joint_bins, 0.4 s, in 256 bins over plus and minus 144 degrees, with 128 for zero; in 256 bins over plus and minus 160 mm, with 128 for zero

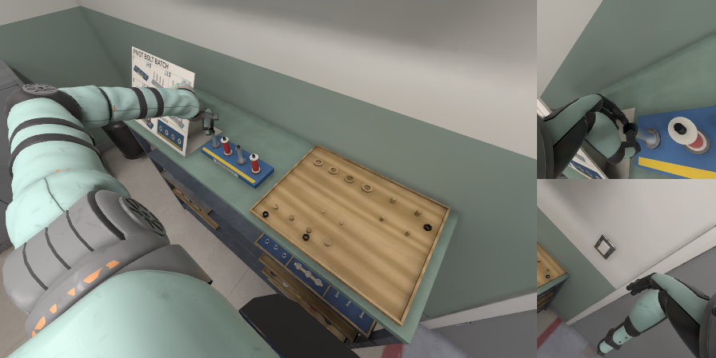R joints 103 99 -51 105 140 -117 75, 405 -351 508, 0 0 -100, 100 0 0, 81, tips 13 -10 103, 18 89 104, 3 90 105. L joints 18 95 -38 85 77 -44 67, 429 637 92, -1 0 -100, -78 -62 1, 6, tips 15 -26 90, 15 -51 91, 5 -37 55. Torso joints 279. Base. Head 40 47. Camera 97 52 582, 45 44 -77, 64 -76 -6

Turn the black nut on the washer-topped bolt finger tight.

128 128 128 128 128 128 128 255 128 128 128 128 128 128 128 128 128 123 122 139 115 170 126 57 0 128 128 128 128 128 128 128 128 127 128 128 128 128 128 128
